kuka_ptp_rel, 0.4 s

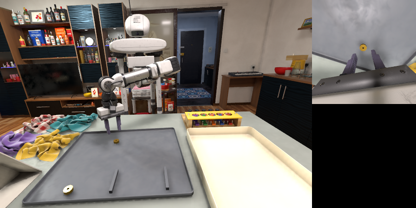R joints -26 109 95 104 72 80 -100, 685 -218 79, 0 0 -100, 42 -91 0, 43. Torso joints 555. Base. Camera 1324 -146 411, -92 21 -33, 23 97 -4

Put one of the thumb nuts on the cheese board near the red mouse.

PTP_REL {A1 0.03, A2 -1.07, A3 1.99, A4 0.74, A5 1.63, A6 -1.83, A7 -2.51}
